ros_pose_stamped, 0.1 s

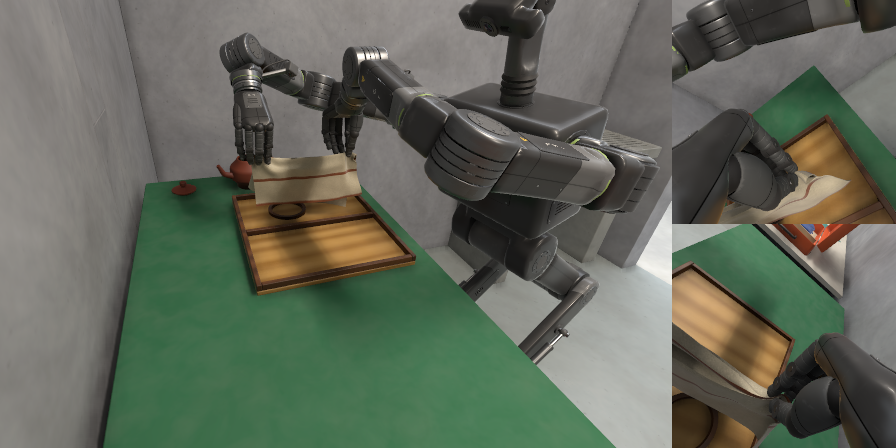R 522 -251 170, 0 1 -100, 19 98 1, 0, tips 15 34 123, 23 46 124, 4 46 125, -12 47 122, -28 49 109. L 325 -226 171, 0 2 -100, 18 98 2, 0, tips 14 -36 124, 20 -48 125, 4 -45 125, -12 -47 122, -28 -49 110. Base. Camera 788 481 466, -46 -73 -51, -86 51 4
right_pose: {position: {x: 0.5218, y: -0.2509, z: 0.1698}, orientation: {x: 0.095, y: 0.995, z: 0.006, w: 0.001}}
right_gripper: {position: 0.0000}
right_thumb: {thumb_x: 0.0148, thumb_y: 0.0339, thumb_z: 0.1232}
right_index: {index_x: 0.0235, index_y: 0.0461, index_z: 0.1243}
right_middle: {middle_x: 0.0037, middle_y: 0.0458, middle_z: 0.1249}
right_ring: {ring_x: -0.0124, ring_y: 0.0467, ring_z: 0.1220}
right_little: {little_x: -0.0280, little_y: 0.0490, little_z: 0.1094}
left_pose: {position: {x: 0.3248, y: -0.2255, z: 0.1712}, orientation: {x: -0.091, y: -0.996, z: -0.008, w: 0.001}}
left_gripper: {position: 0.0000}
left_thumb: {thumb_x: 0.0145, thumb_y: -0.0362, thumb_z: 0.1236}
left_index: {index_x: 0.0196, index_y: -0.0476, index_z: 0.1247}
left_middle: {middle_x: 0.0038, middle_y: -0.0454, middle_z: 0.1248}
left_ring: {ring_x: -0.0123, ring_y: -0.0470, ring_z: 0.1219}
left_little: {little_x: -0.0281, little_y: -0.0489, little_z: 0.1096}
base: {forward: 0.0000, left: 0.0000, turn_left: 0.000}

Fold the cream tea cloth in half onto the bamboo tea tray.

right_pose: {position: {x: 0.5202, y: -0.2576, z: 0.1715}, orientation: {x: 0.090, y: 0.996, z: 0.002, w: -0.001}}
right_thumb: {thumb_x: 0.0166, thumb_y: 0.0507, thumb_z: 0.1173}
right_index: {index_x: 0.0200, index_y: 0.0363, index_z: 0.1202}
right_middle: {middle_x: 0.0045, middle_y: 0.0409, middle_z: 0.1222}
right_ring: {ring_x: -0.0124, ring_y: 0.0474, ring_z: 0.1220}
right_little: {little_x: -0.0277, little_y: 0.0498, little_z: 0.1094}
left_pose: {position: {x: 0.3238, y: -0.2339, z: 0.1720}, orientation: {x: -0.091, y: -0.996, z: 0.001, w: 0.000}}
left_thumb: {thumb_x: 0.0175, thumb_y: -0.0540, thumb_z: 0.1173}
left_index: {index_x: 0.0196, index_y: -0.0368, index_z: 0.1200}
left_middle: {middle_x: 0.0045, middle_y: -0.0419, middle_z: 0.1223}
left_ring: {ring_x: -0.0123, ring_y: -0.0472, ring_z: 0.1218}
left_little: {little_x: -0.0279, little_y: -0.0494, little_z: 0.1095}
base: {forward: 0.0000, left: -0.0001, turn_left: 0.000}
